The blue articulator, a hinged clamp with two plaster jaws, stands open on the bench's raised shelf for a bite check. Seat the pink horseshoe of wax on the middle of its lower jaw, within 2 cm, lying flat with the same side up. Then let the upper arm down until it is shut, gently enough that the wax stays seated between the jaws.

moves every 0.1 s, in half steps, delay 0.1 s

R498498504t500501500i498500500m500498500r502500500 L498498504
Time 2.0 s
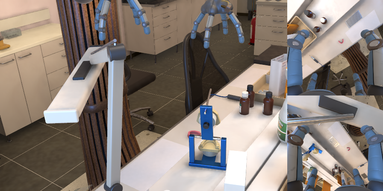C525 R475571556500600500554500584196t500390679i609500679m500609679r391500679e532515642 L573604615500600500446500416196t500610679i610500679m500390679r390500679e589517717

Rt500504501i493500502m500493502r507500502
Rt500522506i486500504m500486504r514500504
Rt500522506i486500504m500486504r514500504
Rt500522505i486500503m500486503r514500503
Rt500522504i486500503m500486503r514500503
Rt500522502i486500502m500486502r514500502
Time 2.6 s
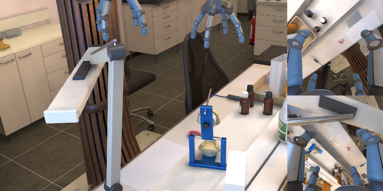C525 R475571556500600500554500584158t500415685i593500683m500593683r407500683e532515642 L573604615500600500446500416196t500610679i610500679m500390679r390500679e589517717

Rt500522501i486500502m500486502r514500502
Rt500522499i485500501m500485501r515500501
Rt500522498i486500501m500486501r514500501
Rt500522496i487500500m500486500r513500500
Rt500521496i490500500m500486500r510500500
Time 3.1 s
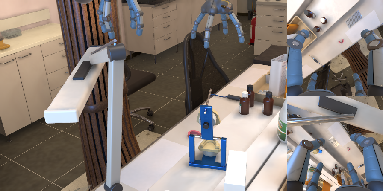C525 R475571556500600500554500584096t500454685i570500686m500570686r430500686e532515642 L573604615500600500446500416196t500610679i610500679m500390679r390500679e589517717

Rt500519496i493500499m500486499r507500499
Rt500516497i494500499m500486499r506500499
Rt500514496m500486498
Ri496500498m500486497r504500498
R497496507i496500498m500486497r504500498
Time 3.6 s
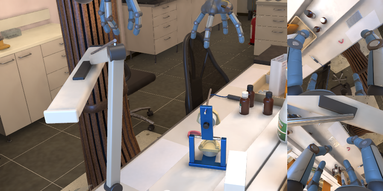C525 R475571556500600500554500584054t500478680i561500685m500551684r439500685e532515642 L573604615500600500446500416196t500610679i610500679m500390679r390500679e589517717

Ri496500498m500486496r504500498
Ri496500498m500487496r504500498
Ri495500498m500487495r505500498
Rm500487495
R498502504i496500498m500487495r504500498 L500498504
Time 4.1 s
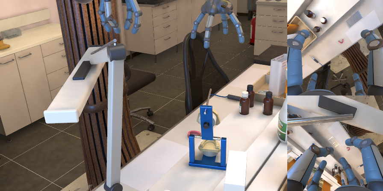C525 R475571557500600500554500584031t500480679i554500681m500531678r446500681e532514642 L573604615500600500446500416196t500610679i610500679m500390679r390500679e589517717

R504514511498494499500i496500498m500488494r504500498 L507496514
R511528519498486499500m500488494 L514494527
R521550530498478499500m500488493 L525490545
R532572539496472498500m500489493 L536486559
R538584547496470498500m500489492 L543484564
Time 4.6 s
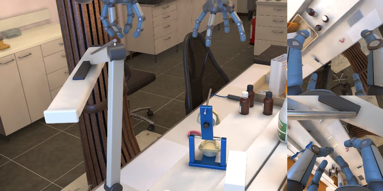C525 R478580560500600499543501590013t500480679i550500679m500513669r450500679e534519650 L577602621500600500446500416196t500610679i610500679m500390679r390500679e592515726

R537586548497472501500m500489492 L544484567
R536588546497472501500m500490492 L544484567
R537588544498474499500m500490491 L542484566
R535588543500476500500m500490491 L541484563
R534588545500478500500m500491491e503556559 L539484563
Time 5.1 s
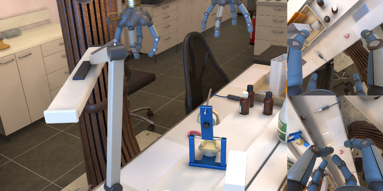C525 R490607574500600498515502599000t500480679i550500679m500497656r450500679e537532668 L591598641500600500446500416196t500610679i610500679m500390679r390500679e596512745

R536588546499480497500m500491491e501558560 L539484563
R534588545499482497500m500492490 L541484563
R534586545498482499500m500492490 L541484563
R537586544498482499500m500493490 L540486561
R536588546499482497500m500493490 L537486557
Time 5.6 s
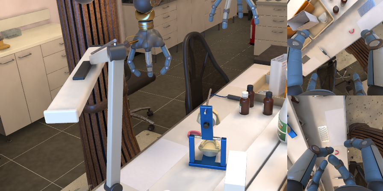C525 R501632586501600497496503600000t500480679i550500679m500484642r450500679e536547685 L603594659500600500446500416196t500610679i610500679m500390679r390500679e596510762

R536588546497484496500m500493489 L533486553e509528546
R537586544495484496500m500494489 L526488543e512534536
R534586545495484496500m500494489 L521492534
R534586545495486496500m500495489 L514494522
R536586546494486495500m500496490 L506496511
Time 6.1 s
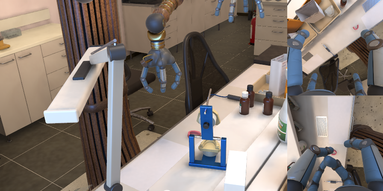C525 R511655598504600495482506598000t500481679i550500679m500476628r450500679e530560701 L611592670500600500446500416196t500610679i610500679m500390679r390500679e597513773

R536586546494484495500m500498492 L498496504
R535586547492484494500m500499494e461556559
R535586547490486493500m500500495e456556561
R537584548490486493500m500501496e453554557
R536584550490486493500m500501496
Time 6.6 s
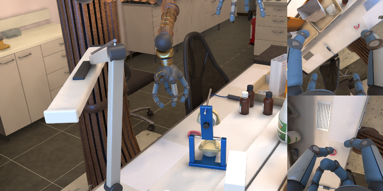C525 R523679611509599488469514594000t500481679i550500679m500473617r450500679e519575718 L612591671500600500446500416196t500610679i610500679m500390679r390500679e597513774

R536586550488488492500
R537586548484488492500 L496498498
R537586548483486494500
R535586547481488493500
R533584547478488494500
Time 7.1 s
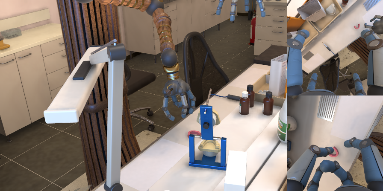C525 R534703624516596477459528587000t500481679i550500679m500474613r450500679e502589732 L612591671500600500446500416196t500610679i610500679m500390679r390500679e597513773

R530576540480490495500
R526564530484492497500
R516548517487494499500
R508532506
R502514501
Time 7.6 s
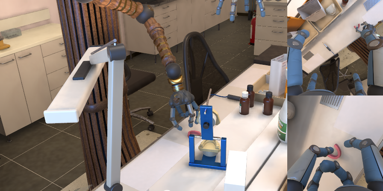C525 R542722632521591464453541578000t500481679i550500679m500474613r450500679e493598736 L612591671500600500446500416196t500610679i610500679m500390679r390500679e597513773

R498502499498500499500
hold
hold
hold
hold
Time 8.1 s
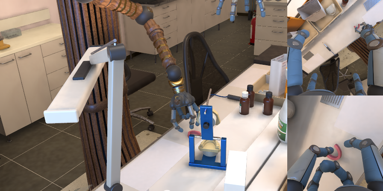C525 R542722632521591463453542578000t500481679i550500679m500474613r450500679e492598736 L612591671500600500446500416196t500610679i610500679m500390679r390500679e597513773

R497500496 L494498499
R496500494 L492496498
hold
hold
hold
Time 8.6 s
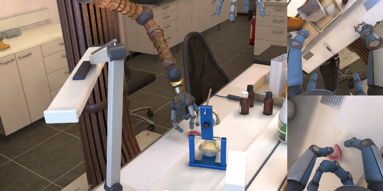C525 R542722631521591463453542578000t500481679i550500679m500474613r450500679e492599736 L611591671500600500446500416196t500610679i610500679m500390679r390500679e597513773

R509506500
R522514501
R526526501e528500473
R523536502e525508470
R513538501e516514475
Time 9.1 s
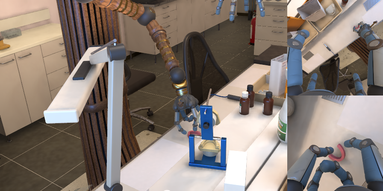C525 R547728632521591463453542578000t500481679i550500679m500474613r450500679e496600731 L611591671500600500446500416196t500610679i610500679m500390679r390500679e597513773

R502530501e507516481
R497520501e504512486
R496512500e503510488
R496506500e504506491
Re508500493
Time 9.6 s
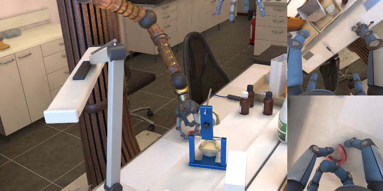C525 R548734632521591463453542578000t500481679i550500679m500474613r450500679e496603729 L611591671500600500446500416196t500610679i610500679m500390679r390500679e597513774

hold
hold
Ri496500501r504500501
hold
Ri496500501r504500501
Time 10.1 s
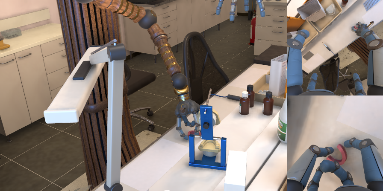C525 R548734632521591464453542578000t500481679i547500680m500474613r452500680e496603729 L611591671500600500446500416196t500610679i610500679m500390679r390500679e597513773

Ri495500500r504501501
R498500499i494500500r504501501
Ri494500500r504502501
Ri494500499r505502500
Ri493500499r505502500
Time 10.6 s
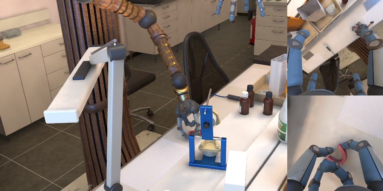C525 R549733632522591464453542578000t500481679i541500680m500474613r456500681e496603729 L611591671500600500446500416196t500610679i610500679m500390679r390500679e597513773

Ri493500499
Ri493500498
R495502497i491500497
Ri491500497r503502499
Ri491500497
Ri491500497
R496500498i491500497
hold
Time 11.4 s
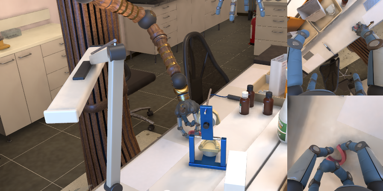C525 R548733632522591464453542578000t500481679i536500679m500474613r454500681e496603729 L611591671500600500446500416196t500610679i610500679m500390679r390500679e597513773

Ri491500497
hold
hold
Rr504501498
R497500501
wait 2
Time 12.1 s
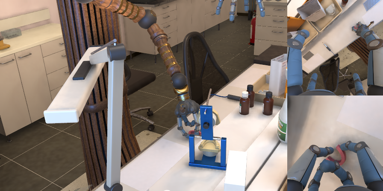C525 R548733632521591463453542578000t500481679i535500679m500474613r453500681e496602729 L611591671500600500446500416196t500610679i610500679m500390679r390500679e597513773

hold
R496498498
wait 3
Ri500500499
Rr505501498
R496498500497500496500i501500499
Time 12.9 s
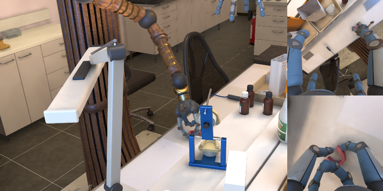C525 R548733632521591463453542578000t500481679i536500679m500474613r453501681e497602729 L611591671500600500446500416196t500610679i610500679m500390679r390500679e597513773

R495498502490500493500i499500499
R494500504483500490500i496500499
R496502505476500486500
R494506504473500483500
R492506503473500483500
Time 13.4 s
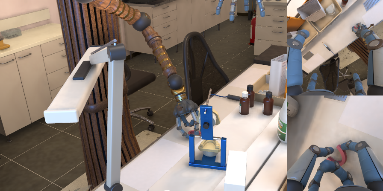C525 R548734632530580449459559569000t500481679i537500679m500474613r454502680e484609735 L611591671500600500446500416196t500610679i610500679m500390679r390500679e597513774

R493504501476500486500
R495500502481500489500i496500499
R496484498490500493500
R498464490496500498500
R501442470499502502500i495500499r504501498
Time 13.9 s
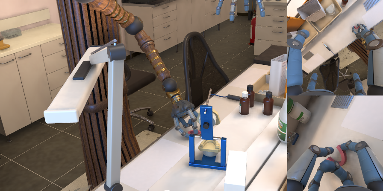C525 R548730631536570438464572560000t500481679i537500679m500474613r454502680e477611738 L611591671500600500446500416196t500610679i610500679m500390679r390500679e597513773

R501426445498506504500
R501422428499508506500
R503424419498508508500
R503426418498506510500
R502426417498506510500
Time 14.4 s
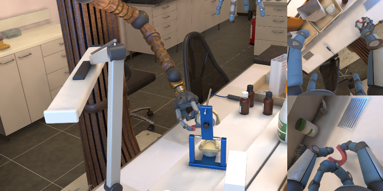C525 R549708610527571435462570561000t500481679i537500680m500474613r454503679e489603736 L611591671500600500446500416196t500610679i610500679m500390679r390500679e597513773

R501424419499508511500
R499424418499508511500
R500424416500510509500
R499426418500512509500
R498428415501514507500
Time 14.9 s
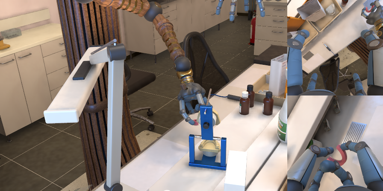C525 R549689590515573434462566564000t500481679i537500680m500474613r454503679e509589724 L611591671500600500446500416196t500610679i610500679m500390679r390500679e597513774

R497430412500516504500
R496434410501522503500
R497440408499526502500
R497446403499528497500e559436397
R496452401498532495500e533492416
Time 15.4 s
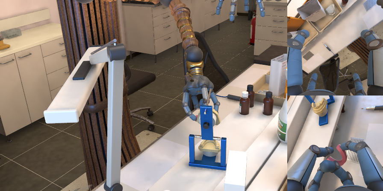C525 R549671561498574433478565572000t500481679i537500680m500474613r453503679e530567700 L611591671500600500446500416196t500610679i610500679m500390679r390500679e597513774

R491458401496536494500e516536428
R492464404494536493500e508554431
R493472406495536491500e505558423
R493480406494534490500e502558415
R493486406492534489500e499554409
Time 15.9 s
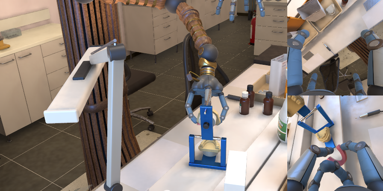C525 R548663535480572433508569572000t500481679i537500680m500474613r453503679e533577679 L611591671500600500446500416196t500610679i610500679m500390679r390500679e597513774

R495490407492534489500e496550401
R492494414492530489500
R488498426493524492500
R490500447494514493500
R491502467495508496500
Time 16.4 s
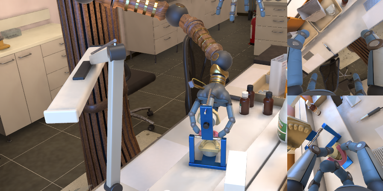C525 R546663516469570435528572564000t500481679i537500680m500474613r453503679e532586657 L611591670500600500446500416196t500610679i610500679m500390679r390500679e597513774

R494500484
hold
hold
hold
R491500491498506499500
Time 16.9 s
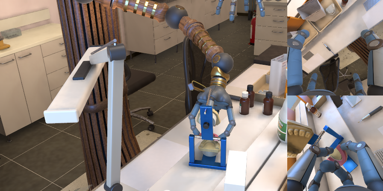C525 R546663514469569435530573562000t500481679i537500680m500474613r453503679e531587655 L611591671500600500446500416196t500610679i610500679m500390679r390500679e597513774

R484504483497514501500
R482508483496514503500
R486510487496510503500 L495498497
R491508491
R493506497500502500500
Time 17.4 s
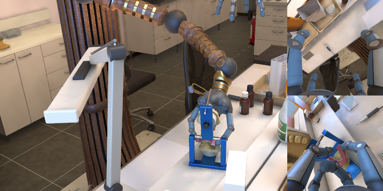C525 R543665510461566436534575557000t500481679i537500680m500474613r453503679e529591649 L611591670500600500446500416196t500610679i610500679m500390679r390500679e597513774

R495504497
R495506497
R494508495
R494508495
R494506495
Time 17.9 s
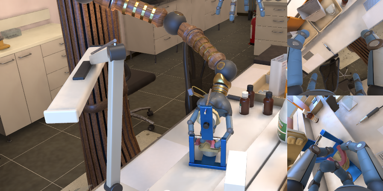C525 R542667509461567436534575557000t500481679i537500680m500474613r454503679e528592647 L611591671500600500446500416196t500610679i610500679m500390679r390500679e597513774

R495506497
hold
R496500500
hold
hold
Ri503500500r497500500
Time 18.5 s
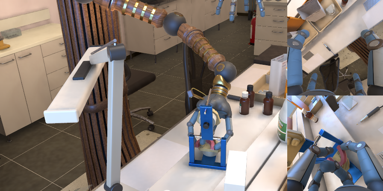C525 R542668509461567436534575557000t500481679i537500680m500474613r454503679e528592647 L611591671500600500446500416196t500610679i610500679m500390679r390500679e597513774

Rr497500499
hold
Ri503500500r497500500
Rr495498501
Ri503500500r495498501
Ri503500499r496498500
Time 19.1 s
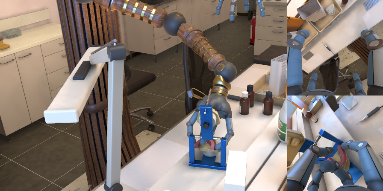C525 R542668509461567436534575557000t500481679i541500680m500474613r448502679e528592647 L611591671500600500446500416196t500610679i610500679m500390679r390500679e597513774

hold
Ri503500499r499499500
hold
Ri503500500
Ri503500500
R497496501i509500500
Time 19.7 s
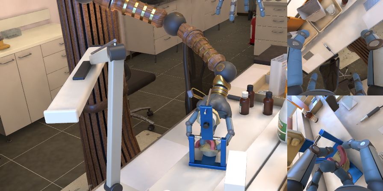C525 R542668509461567436534575557000t500481679i546500679m500474613r445500679e528592647 L611591671500600500446500416196t500610679i610500679m500390679r390500679e597513774

R502488510
R508474521i508500500
R511448538501498498500i504500500
R510426549504498497500
R506410549505496498500
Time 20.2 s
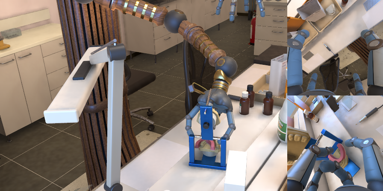C525 R545660515463567436534574558000t500481679i554500679m500474613r445500679e531586656 L611591670500600500446500416196t500610679i610500679m500390679r390500679e597513774

R500400542508496497500
R497396534510496498500
R494396528511496496500
R493394519515494496500
R492394507520492496500
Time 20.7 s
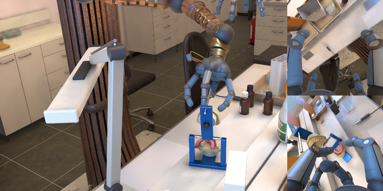C525 R545633526468574440534567566000t500481679i555500679m500474613r445500679e537562667 L611591671500600500446500416196t500610679i610500679m500390679r390500679e597513774

R492404485526490492500
R491420458530490488500
R487446430531490486500
R484472408531490486500e476424349
R482492397529492485500
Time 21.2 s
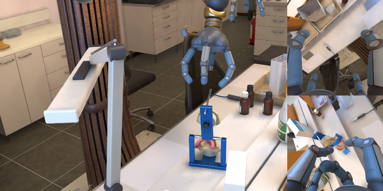C525 R544612514482591461531542585000t500481679i555500679m500474613r445500679e536533643 L611591671500600500446500416196t500610679i610500679m500390679r390500679e597513774

R482504397525494485500
R481514409519494489500
R482518425513496491500
R486518449507498494500
R491514472
